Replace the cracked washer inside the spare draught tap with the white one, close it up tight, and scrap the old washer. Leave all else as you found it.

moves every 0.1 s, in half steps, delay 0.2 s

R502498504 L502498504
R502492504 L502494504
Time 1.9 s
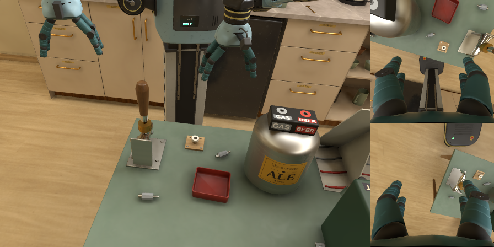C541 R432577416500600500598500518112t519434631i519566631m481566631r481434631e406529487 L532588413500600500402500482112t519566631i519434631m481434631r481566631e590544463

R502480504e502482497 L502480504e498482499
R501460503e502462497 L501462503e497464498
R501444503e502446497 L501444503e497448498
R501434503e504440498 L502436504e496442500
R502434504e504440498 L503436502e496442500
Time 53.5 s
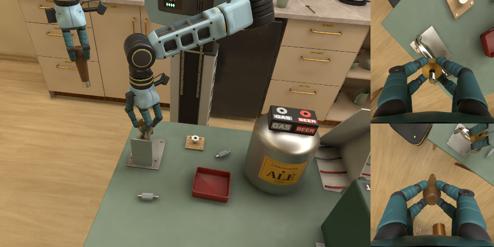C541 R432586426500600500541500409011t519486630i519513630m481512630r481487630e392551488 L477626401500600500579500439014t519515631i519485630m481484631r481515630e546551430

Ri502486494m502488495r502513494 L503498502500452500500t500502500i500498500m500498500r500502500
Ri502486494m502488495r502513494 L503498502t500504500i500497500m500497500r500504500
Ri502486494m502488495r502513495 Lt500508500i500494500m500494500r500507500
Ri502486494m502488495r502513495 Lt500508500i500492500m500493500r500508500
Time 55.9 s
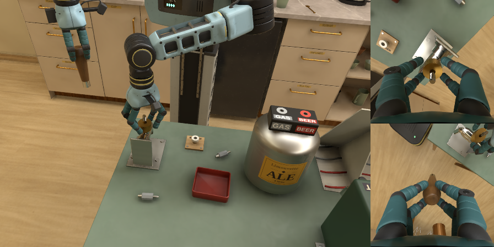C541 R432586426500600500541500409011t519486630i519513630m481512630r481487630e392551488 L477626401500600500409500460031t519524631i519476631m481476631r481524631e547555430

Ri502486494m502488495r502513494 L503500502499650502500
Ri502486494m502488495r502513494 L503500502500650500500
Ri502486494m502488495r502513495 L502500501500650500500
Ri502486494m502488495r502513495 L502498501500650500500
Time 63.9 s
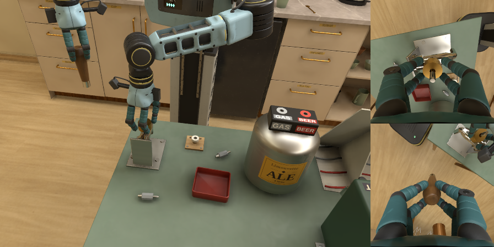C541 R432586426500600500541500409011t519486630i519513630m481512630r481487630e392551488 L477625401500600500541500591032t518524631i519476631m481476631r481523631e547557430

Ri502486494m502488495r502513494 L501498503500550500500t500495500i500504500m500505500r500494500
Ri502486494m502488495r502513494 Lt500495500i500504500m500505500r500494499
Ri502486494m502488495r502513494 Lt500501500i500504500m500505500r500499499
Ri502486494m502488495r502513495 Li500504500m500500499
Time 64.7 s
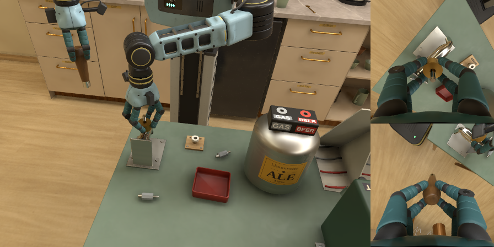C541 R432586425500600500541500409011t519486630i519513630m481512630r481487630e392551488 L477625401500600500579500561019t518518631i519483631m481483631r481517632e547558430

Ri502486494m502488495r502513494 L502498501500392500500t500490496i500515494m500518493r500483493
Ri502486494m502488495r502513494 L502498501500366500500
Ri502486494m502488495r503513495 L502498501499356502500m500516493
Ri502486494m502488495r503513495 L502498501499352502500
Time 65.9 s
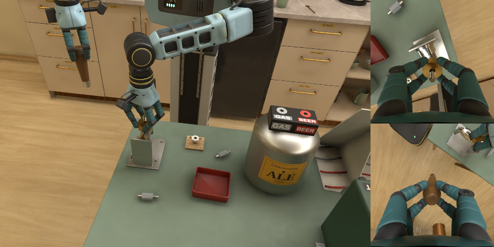C541 R432586426500600500541500409011t519486630i519513630m481512630r481487630e392551488 L477625401500600500410500544015t519516630i519485630m481485631r481515631e547556430

Ri503486494m503488495r503513494 L502498501498350499500
Ri503486494m503488495r503513494 L502498501498350499500
Ri503486494m503488495r503513494 L502498501500350500500
Ri503486494m503488495r503513495 L502498501500350500500
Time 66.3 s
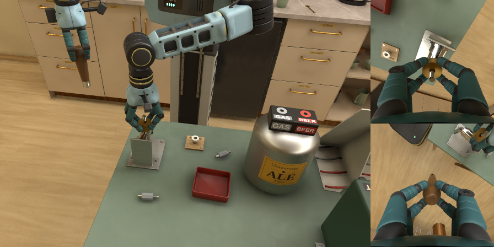C541 R432586426500600500541500409011t519486630i519513630m481512630r481487630e392551488 L477625401500600500407500462015t519516630i519485630m481485631r481514631e547555430

Ri503486494m503488495r503513495 L502498501500350500500
Ri503486494m503488495r503513495 L502498501498350499500
Ri503486494m503488495r503513494 L503500502498350499500
Ri503486494m503488495r503513494 L503500502500350500500i500513495
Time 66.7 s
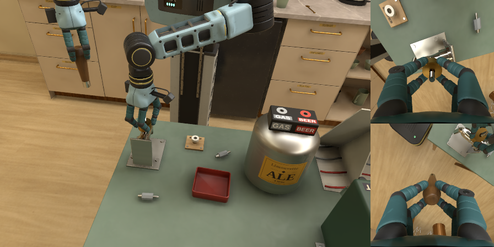C541 R432586426500600500541500409011t519486630i519513630m481512630r481487630e392551488 L477625401500600500466500406015t519516630i519485630m481485631r481514631e546554430

Ri503486494m503488495r503513494 L503500502500348500500e495486504
Ri503486494m503488495r503513495 L503500502500348500500
Ri503486494m503488495r503513495 L503498502500350500500
Ri503486494m503488495r503513495 L503500502500350500500
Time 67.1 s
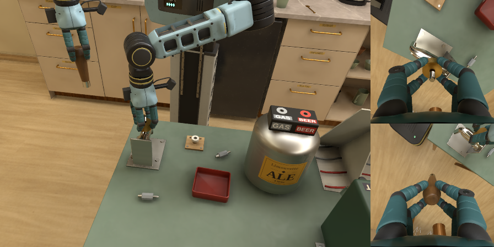C541 R432586426500600500541500409011t519486630i519513630m481512630r481487630e392551488 L477625401500600500547500412015t519516630i519485630m481485631r481514631e546552430

Ri503486494m503488495r503513494 L503498502500364500500t500495499i500508498m500509497r500491497
Ri503486494m503488495r503513494 L503498502500396500500t500499500i500501500m500501500r500499500
Ri503486494m503488495r503513494 L503498502500434500500t500502500i500498500m500498500r500502500
Ri503486494m503488495r503513495 L502498501500466500500t500504500i500496500m500496500r500504500
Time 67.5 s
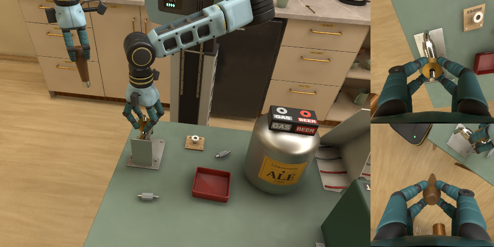C541 R432586426500600500541500409011t519486630i519513630m481512630r481487630e392551488 L477625401500600500596500472016t519516631i519484630m481484631r481515631e545550431

Ri503486494m503488495r503513495 Lt500506500i500494500m500494500r500508500
Ri503486494m503488495r503513495 Lt500507500i500493500m500493500r500509500
Ri503486494m503488495r503513495 L503498502t500503500m500495500r500506500
Ri503486494m503488495r503513494 Li500498500m500498500r500502500
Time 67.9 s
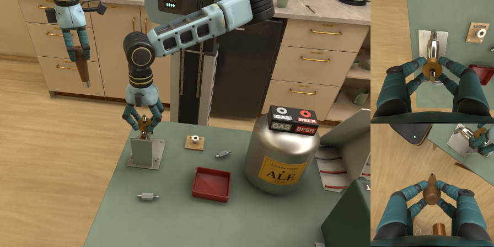C541 R432586426500600500541500409011t519486630i519513630m481512630r481487630e392551488 L477625401500600500600500493026t519521631i519479631m481479631r481520631e545549431

Ri503486494m503488495r503513494 L503498502500504500500
Ri503486494m503488495r503513494 L503498502500542500500
Ri503486494m503488495r503513495 L503498502500586500500
Ri503486494m503488495r503513495 L503498502500624500500
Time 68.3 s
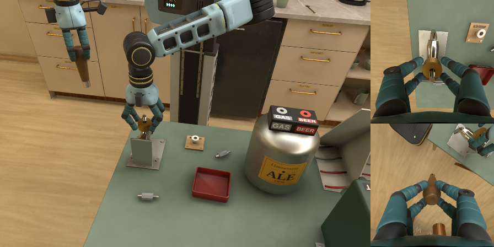C541 R432586426500600500541500409011t519486630i519513630m481512630r481487630e392551488 L477625401500600500600500491031t519523631i519476631m481476631r481524631e545549431

Ri503486494m503488495r503513495 L503500502500640500500
Ri503486494m503488495r503513494 L503500502500648500500
Ri503486494m503488495r503513494 L502500501500650500500
Ri503486494m503488495r503513494 L502498501500650500500
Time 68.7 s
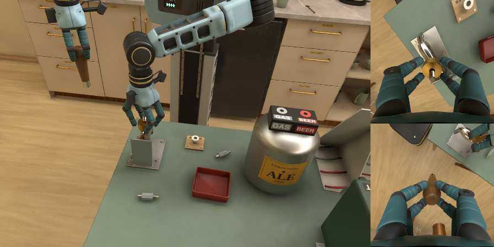C541 R432586426500600500541500409011t519486630i519513630m481512630r481487630e392551488 L477625401501600500574499433031t519523631i519476631m481476631r481524631e546551430

Ri503486494m503488495r503513495 L503498502500650500500
Ri503486494m503488495r503513495 L502498504500650500500
Ri503486494m503488495r503513495 L503500502500650500500
Ri503486494m503488495r503513495 L502500501500650500500
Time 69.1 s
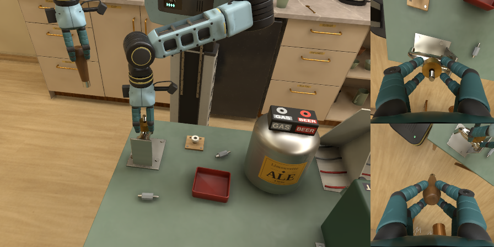C541 R432586426500600500541500409011t519486630i519513630m481512630r481487630e392551488 L477625401500600500499500400031t519523631i519476631m481476631r481524631e546552430

Ri503486494m503488495r503513494 L502498501500650500500
Ri503486494m503488495r503513494 L503498502500650500500
Ri503486494m503488495r503513494 L503498502500650500500
Ri503486494m503488495r503513495 L502498504502650501500
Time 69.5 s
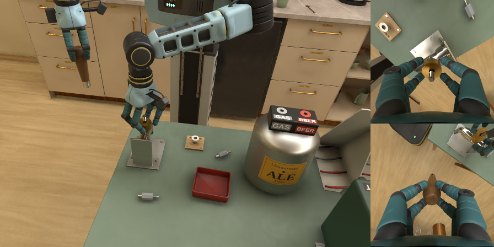C541 R432586426500600500541500409011t519486630i519513630m481512630r481487630e392551488 L477625401501600500425500433031t519523631i519476631m481476631r481524631e546554430

Ri503486494m503488495r503513495 L503500502500650500500
Ri503486494m503488495r503513495 L503500502499650502500
Ri503486494m503488495r503513494 L503500502499650502500
Ri503486494m503488495r503513494 L503498502500650500500
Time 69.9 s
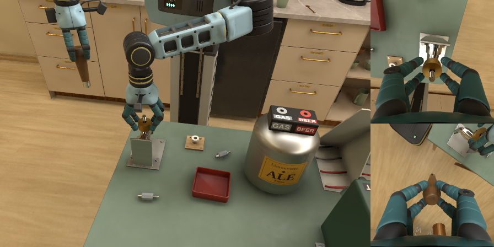C541 R432586426500600500541500409011t519486630i519513630m481512630r481487630e392551488 L477625401501600500401501511031t519523631i519476631m481476631r481524631e547555430

Ri503486494m503488495r503513494 L503498502500650500500
Ri503486494m503488495r503513495 L502498501500650500500e496502500
Ri503486494m503488495r503513495 L502498501500650500500
Ri503486494m503488495r503513495 L502498501500650500500
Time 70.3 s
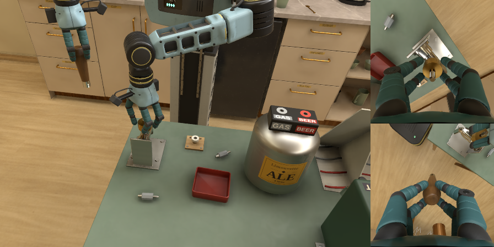C541 R432586426500600500541500409011t519486630i519513630m481512630r481487630e392551488 L477625401500600500441500581031t519523631i519476631m481476631r481524631e547556430

Ri503486494m503488495r503513494 L503498502500650500500
Ri503486494m503488495r503513494 L503500502500650500500
Ri503486494m503488495r503513494 L503500502500648500500t499496500i500504500m500505500r500495500
Ri503486494m503488495r503513495 L502498501500620500500r500494500
